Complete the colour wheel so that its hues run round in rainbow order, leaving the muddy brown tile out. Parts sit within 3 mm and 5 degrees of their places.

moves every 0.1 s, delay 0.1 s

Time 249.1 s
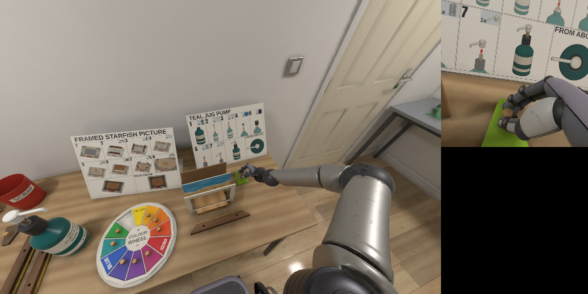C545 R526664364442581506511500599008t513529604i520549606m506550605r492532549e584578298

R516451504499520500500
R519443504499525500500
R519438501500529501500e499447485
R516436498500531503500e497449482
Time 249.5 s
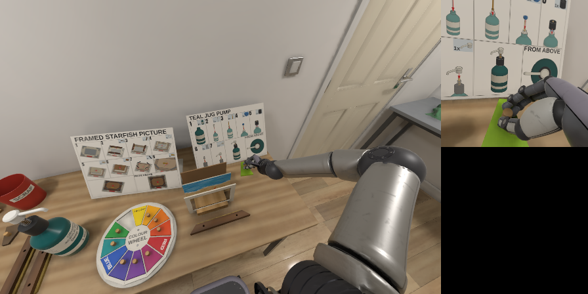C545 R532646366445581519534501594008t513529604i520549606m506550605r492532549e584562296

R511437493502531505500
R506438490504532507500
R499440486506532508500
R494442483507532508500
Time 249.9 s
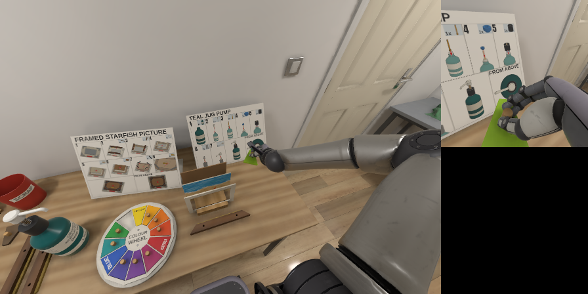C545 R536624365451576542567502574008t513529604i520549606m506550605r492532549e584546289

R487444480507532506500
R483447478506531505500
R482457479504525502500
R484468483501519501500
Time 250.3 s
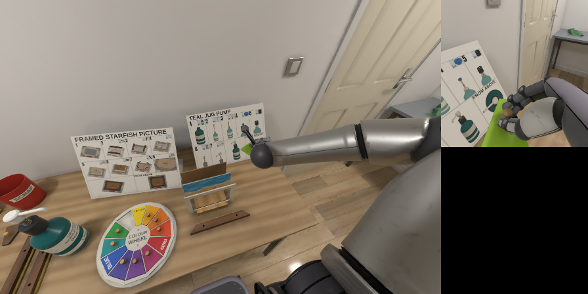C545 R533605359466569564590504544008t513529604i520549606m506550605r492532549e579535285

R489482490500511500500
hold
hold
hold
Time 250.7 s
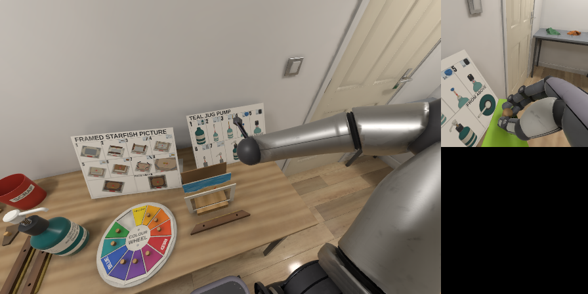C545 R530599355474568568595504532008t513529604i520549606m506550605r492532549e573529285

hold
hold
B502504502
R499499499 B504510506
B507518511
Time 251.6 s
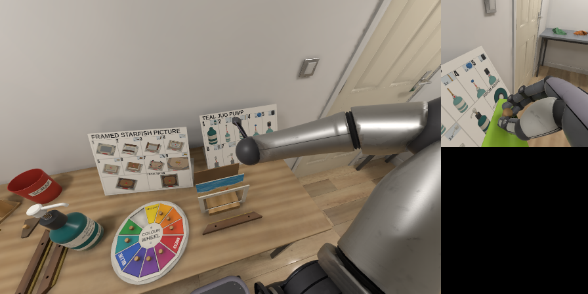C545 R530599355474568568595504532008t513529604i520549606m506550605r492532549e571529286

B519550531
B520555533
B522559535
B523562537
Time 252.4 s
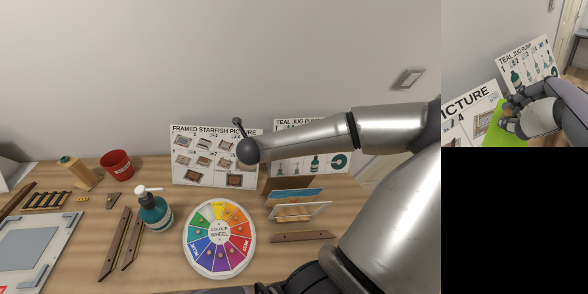C545 R530599355474568568595504532008t513529604i520549606m506550605r492532549e572529285

B524566540
B524564539
B523561537
B522558534
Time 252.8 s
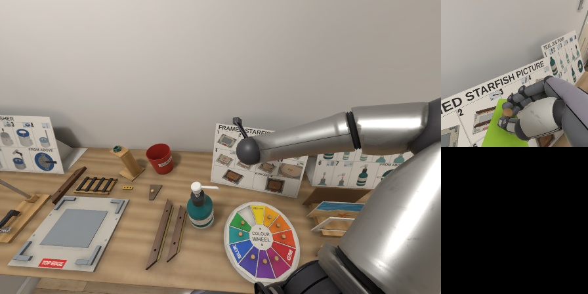C545 R530599355474569568595504532008t513529604i520549606m506550605r492532549e573529285

B520554532
B518548529
B516542526
B514537522
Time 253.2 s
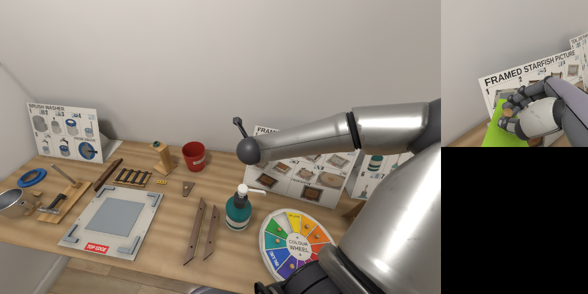C545 R531599355474569568595504532008t513529604i520549606m506550605r492532549e573529285

B512530518
B509523514
B506516510
B503508505
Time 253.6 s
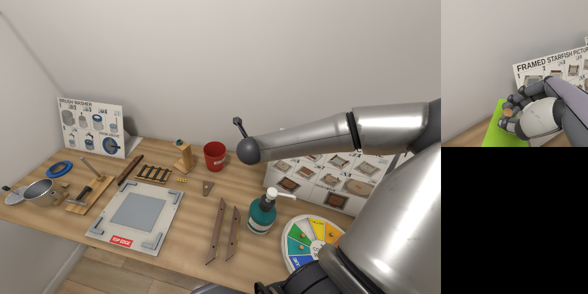C545 R531599355474569568595504532008t513529604i520549606m506550605r492532549e573529285

hold
hold
hold
hold
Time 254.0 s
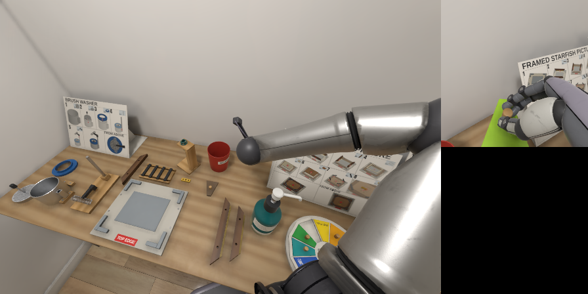C545 R530599355474568568595504532008t513529604i520549606m506550605r492532549e572529285

hold
hold
hold
R507502499501504500500
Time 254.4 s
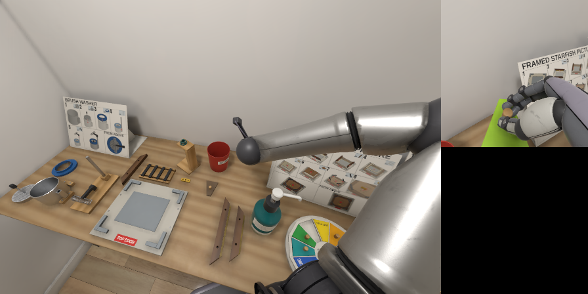C545 R530599355474568568595504532008t513529604i520549606m506550605r492532549e572529285

R515506499502509501500
R528513499501516501500
R540518498498523500500
R548523496495528500500
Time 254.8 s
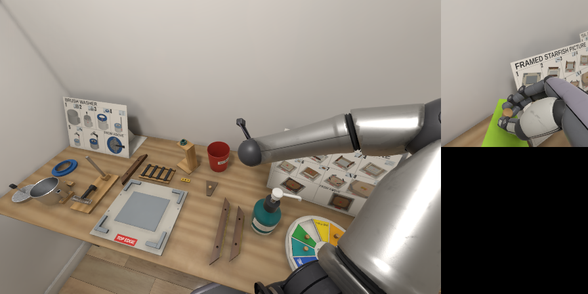C545 R535601355480567571597505523008t513529604i520549606m506550605r492532549e573530286

R549525493494531500500
R548525490494532501500
R546525487494533501500
R544526483493533502500
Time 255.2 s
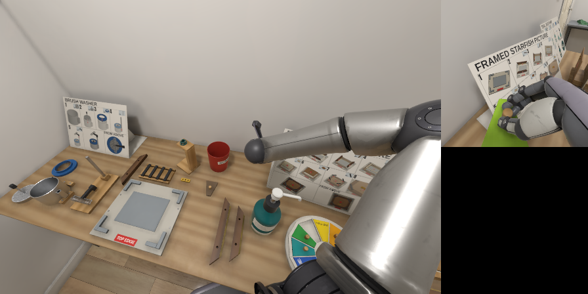C545 R553610354505572569599506487008t513529604i520549606m506550605r492532549e573534289

R541526481493533503500
R538526477494533504500
R536526474494533505500
R533527470495533505500
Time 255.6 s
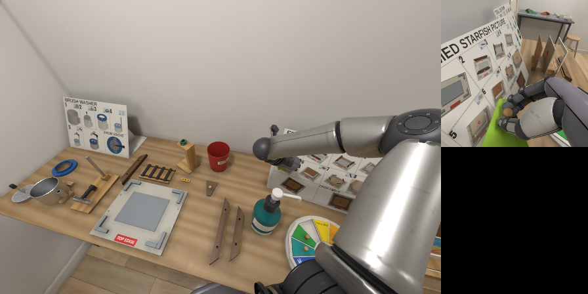C545 R570619347528578556585507448008t513529604i520549606m506550605r492532549e576540292

R530527467495533506500
R527527464496533506500e522523494
R524527461497533506500
R521528458498532505500
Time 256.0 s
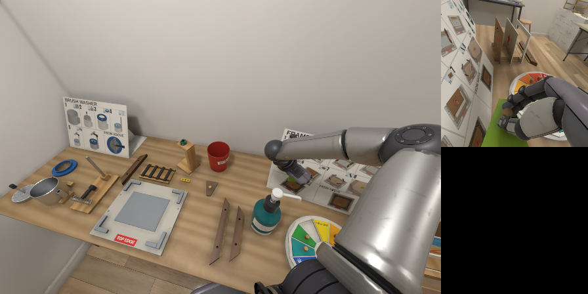C545 R582630335541583537557508418008t513529604i520549606m506550605r492532549e582547292

R518528456499532505500
R514527455499531503500
R511526454500529502500
R508525454500528501500
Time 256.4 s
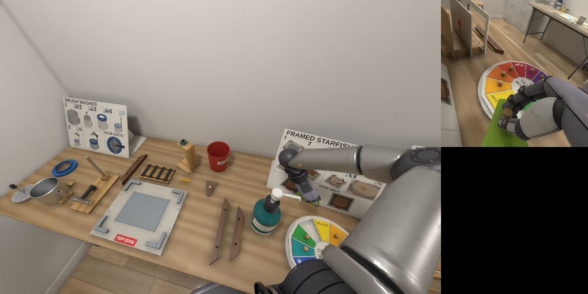C545 R589640319547586517520509402008t513529604i520549606m506550605r492532549e590555287

R505525455500526501500
R503523462500521499500e508506490
R501519471500516498500e501500498
R500511483500509498500e498497502
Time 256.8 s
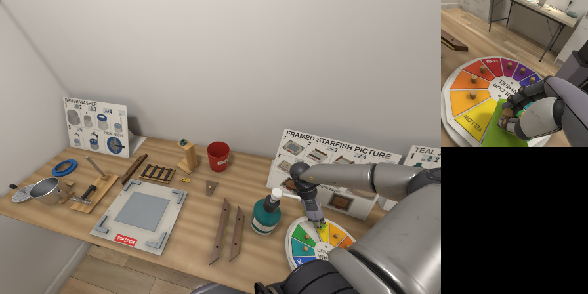C545 R592649304549587502488509401008t513529604i520549606m506550605r492532549e596560281

R499505492
R500501498500501500500
hold
hold
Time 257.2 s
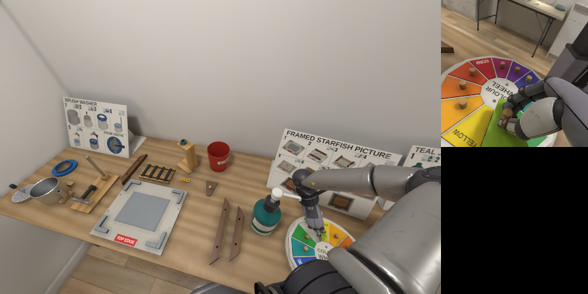C545 R592652299551586498481509402008t513529604i520549606m506550605r492532549e595559281

hold
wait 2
R499498500
hold
R499499500
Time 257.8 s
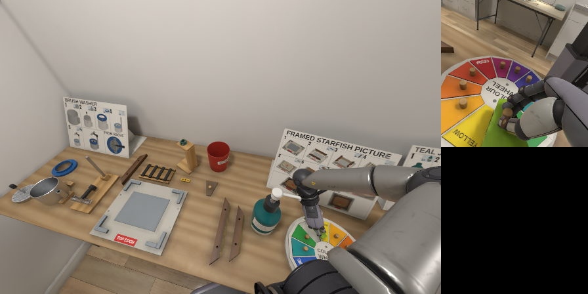C545 R592652299551586498480509402008t513529604i520549606m506550605r492532549e595559281

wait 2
R499499500
R498503501
R498509502500499501500
R498514502
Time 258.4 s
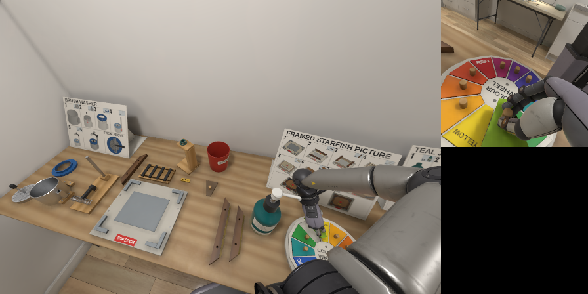C545 R592652299551586498481509402008t513529604i520549606m506550605r492532549e595559281

R498516502501499501500
R498515501
R498513500
R499511500
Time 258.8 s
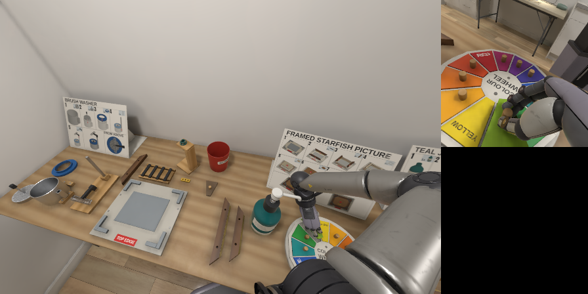C545 R591658300550587499481509402008t513529604i520549606m506550605r492532549e596565282

R499510500
R499508499501500500500
R500506498
R500504496
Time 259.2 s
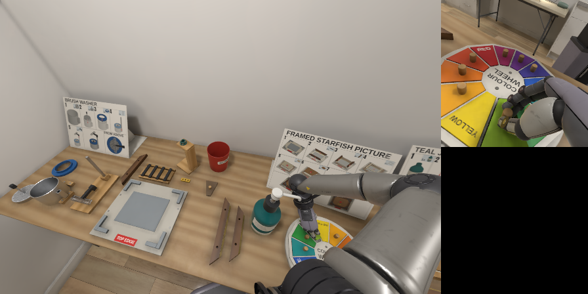C545 R591662300550587499481510402008t513529604i520549606m506550605r492532549e596567283

R501502495500500500500
R500501495499500500500
R500500496498500500500
R500501498496500499500
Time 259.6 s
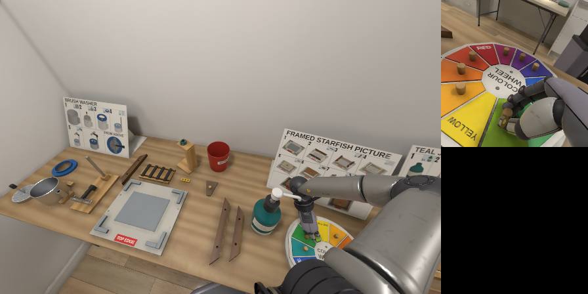C545 R592663299550587500481510402008t513529604i520549606m506550605r492532549e596568283

R500501501494500498500
R499503502493500497500e489505517
R498503502493500498500
R498503502495500499500
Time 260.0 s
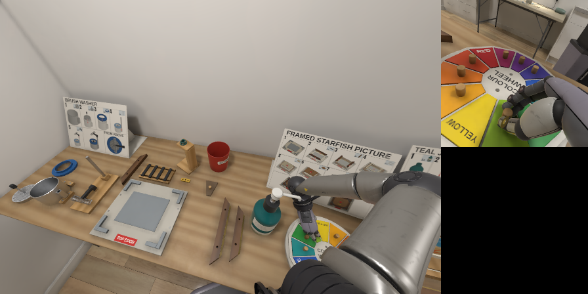C545 R592664299551586494482504402008t513529604i520549606m506550605r492532549e594569286

hold
R499500500
hold
hold
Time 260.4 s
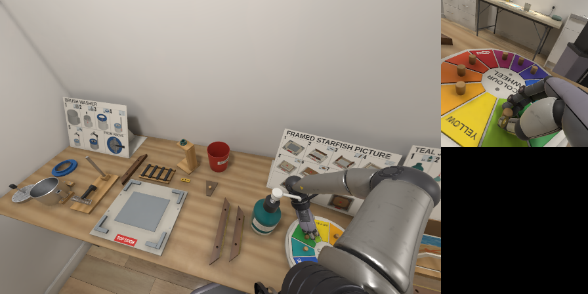C545 R592665299552585490482500402008t513529604i520549606m506550605r492532549e591570290

Rt500503499i500498499m500499499
Rt499500500i500499500m500499500
Rt500498500i500502500m500502500
Rt500497500i500503500m500503500
Rt500496500i500504500m500505500
Rt500496500i500506500r500500502
Rr500501504
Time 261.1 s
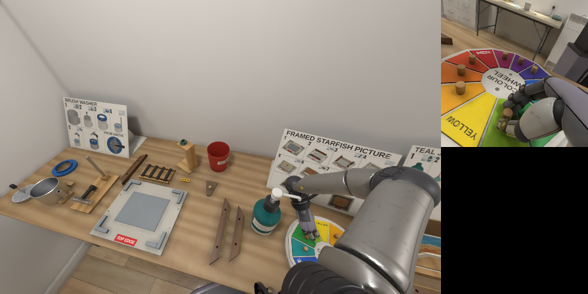C545 R592665299552585490482500402016t512525604i520553606m506554605r492532549e592570289

hold
Rr500501504
hold
R499496500r500501502
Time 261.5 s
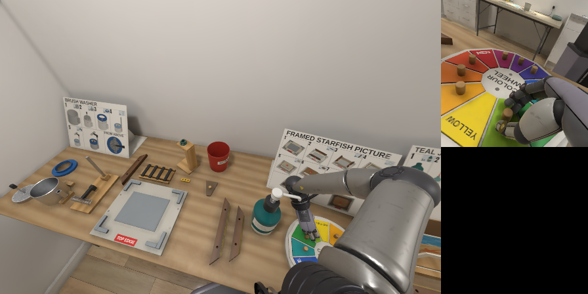C545 R592665299552585490482500402021t512523604i520556606m506556605r492533554e592570289

R499489499
R502479501500501499500
R508472503499503499500
R514464509499505498500
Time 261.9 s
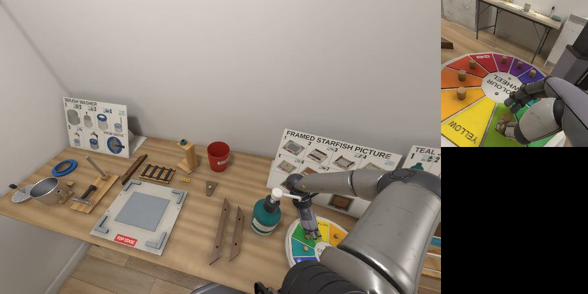C545 R592660299552585490481500402021t512523604i520557606m506556605r492534555e593569287

R518455516499508497500
R514448524499512496500e497478498
R505445532498516494500e485473514
R489451536497517493500e471471530
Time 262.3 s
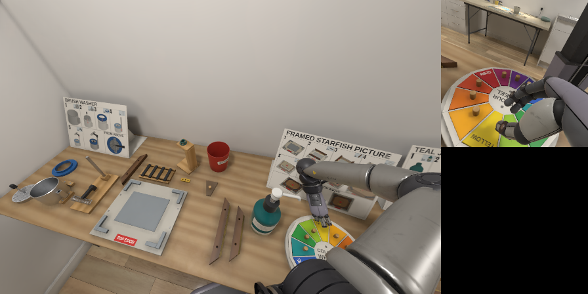C545 R598644306553583483470500405021t512523604i520557606m506556605r492534555e596564282

R471462537497516492500e463478538
R462476532497513494500
R463488524498510496500
R473495514499507498500
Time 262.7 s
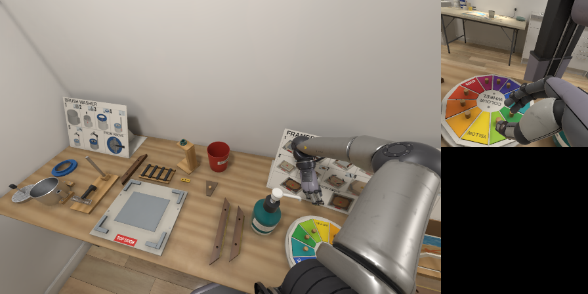C545 R589632317556578470453500412021t512523604i520557606m506556605r492534555e585556293

hold
hold
hold
R499499499
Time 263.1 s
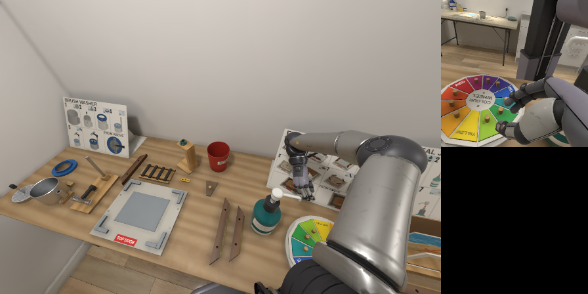C545 R584631320555577467449500414021t512523604i520557606m506556605r492534555e580556297

hold
hold
hold
R500499499
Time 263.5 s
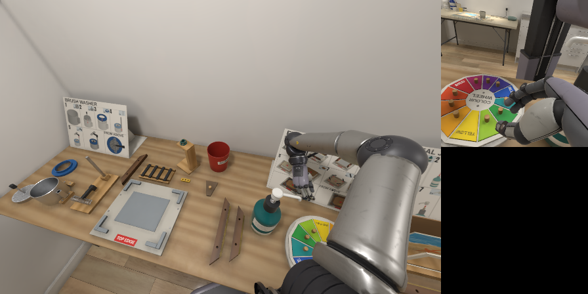C545 R584631320555577467449500414021t512523604i520557606m506556605r492534555e580556297

hold
hold
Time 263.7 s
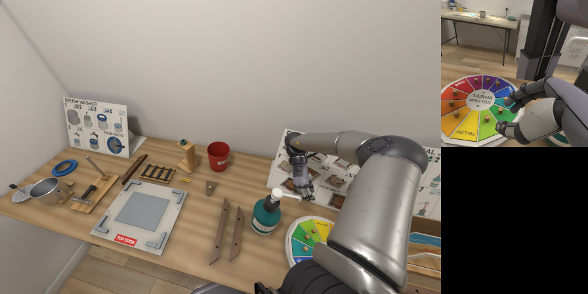C545 R584631320555577467449500414021t512523604i520557606m506556605r492534555e580556297

hold
hold
hold
hold
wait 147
done
